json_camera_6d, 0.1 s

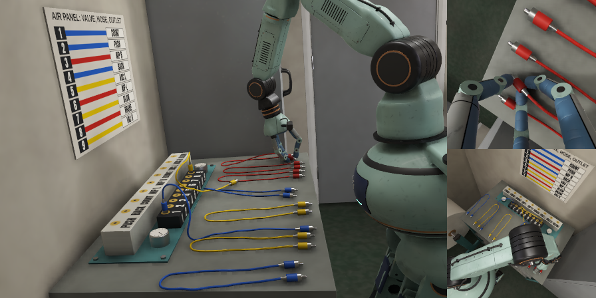R 218 25 1351, 38 90 20, -91 33 23, 16, tips 0 -22 147, 12 7 147, -10 6 148. Base. Camera 1271, -11 -96 -26
{"arm": {"position": [0.218, 0.025, 1.351], "rotation": [-0.144, 0.276, -0.950, -0.914, 0.332, 0.234], "gripper": 0.016, "thumb": [0.000, -0.022, 0.147], "index": [0.012, 0.007, 0.147], "middle": [-0.010, 0.006, 0.148]}, "base": [0.000, 0.000, 0.000]}

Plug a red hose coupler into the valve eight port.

{"arm": {"position": [0.217, 0.014, 1.348], "rotation": [-0.144, 0.276, -0.950, -0.915, 0.329, 0.234], "gripper": 0.000, "thumb": [0.000, -0.014, 0.144], "index": [0.000, 0.000, 0.141], "middle": [-0.004, 0.002, 0.143]}, "base": [0.000, 0.000, 0.000]}
